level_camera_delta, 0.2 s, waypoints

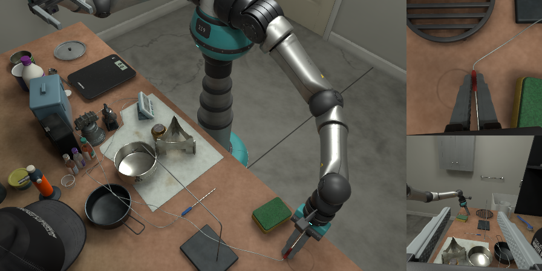R -317 466 739, 75 7 -66, -66 2 -75, 80. L 236 861 294, -30 90 -31, -73 -1 69, 8. Camera 878, 1 79 62, 100 -1 0

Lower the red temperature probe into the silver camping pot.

R500500500 L501487504500500500492
